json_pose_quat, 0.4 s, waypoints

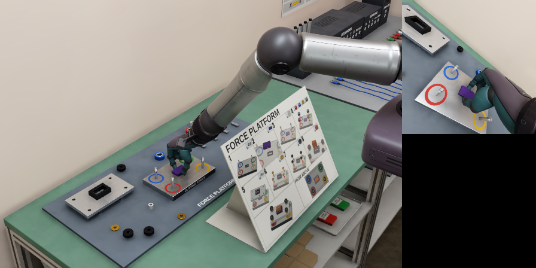R 660 174 43, 0 0 -100, 100 -3 0, 10, tips 15 30 124, 15 64 125, 6 45 63, -10 43 56, -22 42 51. Base. Camera -165 1119 951, 52 -67 -53, -78 -62 1
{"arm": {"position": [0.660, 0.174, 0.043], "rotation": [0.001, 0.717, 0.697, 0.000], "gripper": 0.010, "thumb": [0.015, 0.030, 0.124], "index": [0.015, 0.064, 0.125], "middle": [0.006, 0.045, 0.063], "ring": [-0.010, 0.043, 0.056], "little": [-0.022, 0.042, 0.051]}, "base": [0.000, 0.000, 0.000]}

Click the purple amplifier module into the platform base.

{"arm": {"position": [0.660, 0.174, 0.033], "gripper": 0.000, "thumb": [0.019, 0.064, 0.108], "index": [0.022, 0.030, 0.108], "little": [-0.021, 0.041, 0.051]}}
